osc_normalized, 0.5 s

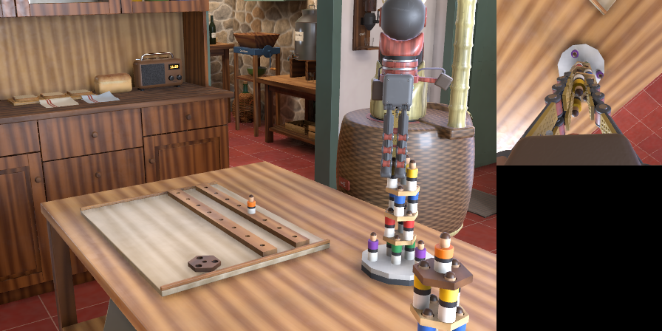R 375 532 218, 1 -1 -100, -56 -83 0, 18. Base. Camera 981 1478 537, -30 -91 -28, -95 32 -2

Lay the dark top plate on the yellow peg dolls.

[-0.001, 0.003, 0.016, 0.000, 0.000, 0.000, 0.57, 0.000, 0.000, 0.000]
